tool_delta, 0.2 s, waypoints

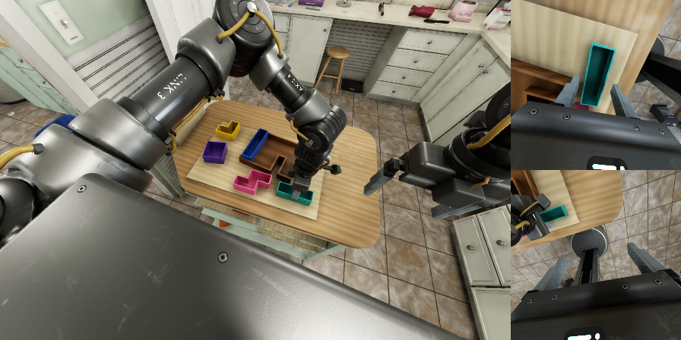R 280 306 130, 0 100 0, 92 0 -39, 110. L 148 550 279, 1 100 -1, -33 0 -94, 58. Base. Head 23 57. Camera 633, 0 84 54, 100 0 0

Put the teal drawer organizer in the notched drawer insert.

R500500500 L499500500500500500500 B500500500 E500500
